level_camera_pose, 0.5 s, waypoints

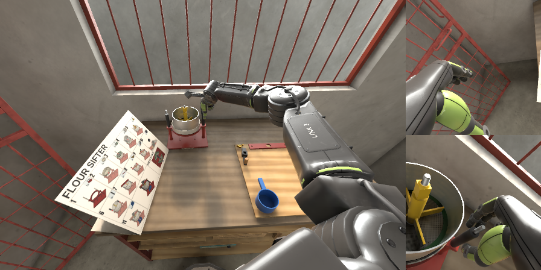R 7 461 675, -6 100 4, -9 -4 100, 27, tips 15 26 124, 24 68 126, 6 68 125, -10 41 65, -21 39 59. L -462 227 86, 0 100 1, 58 1 -81, 96, tips 15 12 123, 21 -106 124, 4 -106 125, -13 -107 122, -28 -104 102. Base. Head -25 42. Camera 642, 0 67 74, 100 0 0
R502615419494600504491496600027t500500500i500500500m500500500r500500500l500500500 L385557272500600501558501419096t500500500i500500500m500500500r500500500l500500500 B500500500 E500500

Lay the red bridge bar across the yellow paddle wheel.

R502598419r500499500l501500501 L385557271
